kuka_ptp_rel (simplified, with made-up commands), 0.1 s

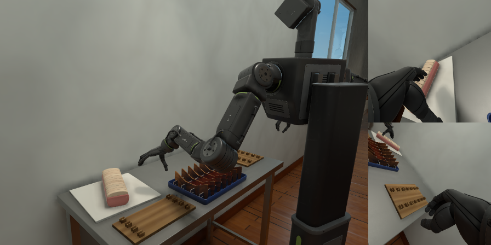R joints -9 81 -18 100 132 -30 -74, 437 -370 191, 18 19 -97, 68 68 26, 15, tips 13 26 105, 18 54 105, 4 53 105, -11 54 102, -24 55 91. L joints -21 36 12 111 -1 -69 59, 381 485 121, 5 13 -99, -64 -75 -14, 81, tips 13 21 98, 17 -99 98, 3 -100 99, -10 -101 96, -24 -97 79. Torso joints 921. Base. Camera -605 834 572, 87 -44 -23, -45 -89 2

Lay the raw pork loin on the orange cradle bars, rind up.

R: PTP_REL {A1 0.03, A2 -0.06, A3 -0.03, A4 -0.04, A5 -0.05, A6 -0.02, A7 -0.01}
R: GRIP(15.2)
L: PTP_REL {A1 2.96, A2 -0.02, A3 0.22, A4 -3.87, A5 -1.12, A6 -0.57, A7 1.45}
